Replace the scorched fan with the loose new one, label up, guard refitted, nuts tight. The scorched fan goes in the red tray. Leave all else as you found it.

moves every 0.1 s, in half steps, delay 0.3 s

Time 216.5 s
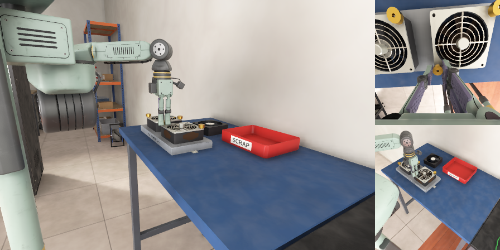C514 R478540439500600500551500414020e388485443

R500498498500376500500e500494496
R500498498500376500500e500500500
R500498500500376500500e502508504
R500498500500378500500e500496498
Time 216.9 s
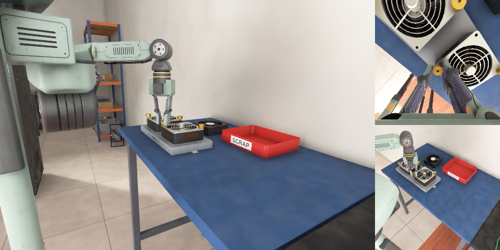C514 R478540439500600500599500485020e388485443

R500498500500384500500
R500498500500428500500
R500498500500470500510
R500498500500498500509
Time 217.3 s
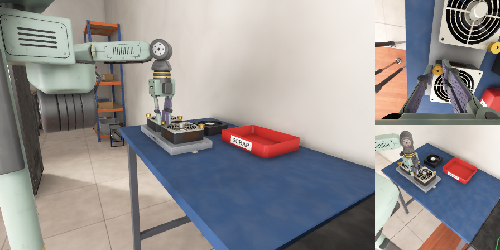C514 R478540439500600500574500567020e388485443

R500498500500512500500
R500500500500552500500
R500502500500596500500e507554529
R500502500500618500500
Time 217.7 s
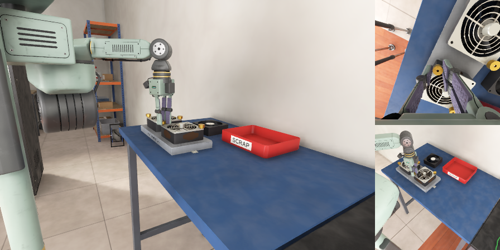C514 R478539439500600500558500581027e388481441

R500500500500624500500
R500500500500622500500e509532515
R500500500500622500500e505514507
R500500500500622500500e504504502
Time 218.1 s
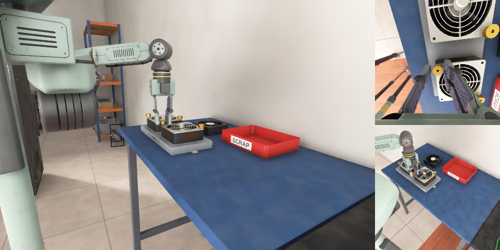C514 R478539439501600500596499527029e389490445

R500500500500620500500e502498500
R500500500500622500500e502504502
R500500500500622498500e500498498
R502500500500624498500e498496498
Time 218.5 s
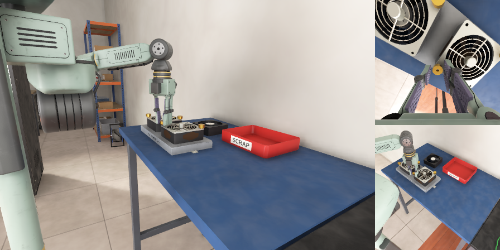C514 R478539439500600500581500441029e390495448

R500500500500622500500e500498500
R500500500500624500500e500498500
R500500502500624500500e502510504
R500500500500622500500e500502502
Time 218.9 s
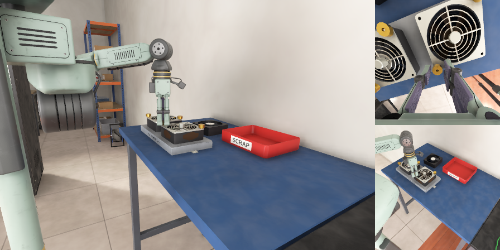C514 R478539439500600500506500400029e390494447

R500500500500622500500e498494498
R500500500500624500500e498498500
R500500500498622500500e498500500
R500500500498624500500e502506502
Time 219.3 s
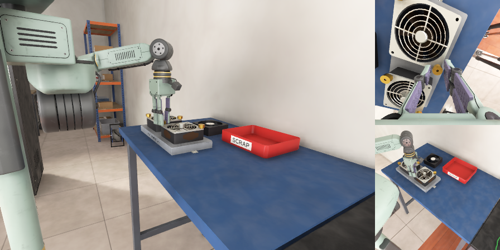C514 R478539439500600500425500434029e390495448

R500500500500622498500e500498498
R502500500500622498500e498490496
R500500500500624500500e500502502
R500500500500622500500e500504502
